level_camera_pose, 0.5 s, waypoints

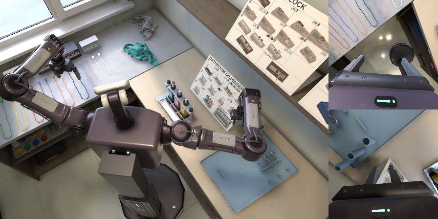R 354 1252 647, -1 100 0, -100 -1 5, 34. L -603 1010 846, 0 100 0, 99 0 -13, 110. Base. Camera 2190, -5 86 52, 100 6 0
R588813412499600500400499505034 L349753462500600500599500487110 B500500500

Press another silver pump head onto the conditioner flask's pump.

R625815376500600500410500457034 L349752461
